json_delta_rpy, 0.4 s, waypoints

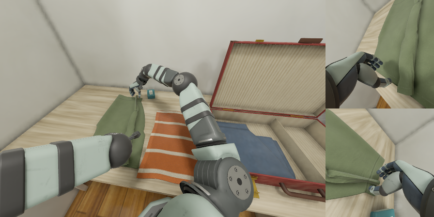R 676 -341 70, 1 2 -100, 91 41 1, 40, tips 12 13 104, 17 65 106, 3 65 105, -10 66 102. L 403 -52 71, 1 1 -100, -98 -21 -1, 44, tips 13 -11 104, 18 -67 106, 3 -68 105, -11 -68 102. Base. Head -43 43. Camera 107 -65 512, 53 -49 -68, -68 -73 -1

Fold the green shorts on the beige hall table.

{"right": {"position": {"x": 4.7, "y": 4.1, "z": -2.6}, "rotation": {"roll": -0.3, "pitch": 0.4, "yaw": 0.0}, "thumb": {"thumb_x": -0.7, "thumb_y": -0.1, "thumb_z": -0.1}, "index": {"index_x": 0.4, "index_y": 0.5, "index_z": 0.0}, "middle": {"middle_x": 0.1, "middle_y": -0.1, "middle_z": -0.1}, "ring": {"ring_x": -0.5, "ring_y": 0.1, "ring_z": -0.1}}, "left": {"position": {"x": 4.9, "y": 3.9, "z": -2.2}, "rotation": {"roll": -0.3, "pitch": 0.4, "yaw": 0.1}, "thumb": {"thumb_x": -0.6, "thumb_y": -0.1, "thumb_z": 0.4}, "index": {"index_x": 0.0, "index_y": -0.2, "index_z": 0.0}, "middle": {"middle_x": 0.0, "middle_y": -0.2, "middle_z": 0.0}, "ring": {"ring_x": 0.0, "ring_y": -0.1, "ring_z": 0.0}}, "base": {"forward": 73.5, "left": 59.8, "turn_left": -1.0}, "head": {"pan": 0.2, "tilt": 0.0}}
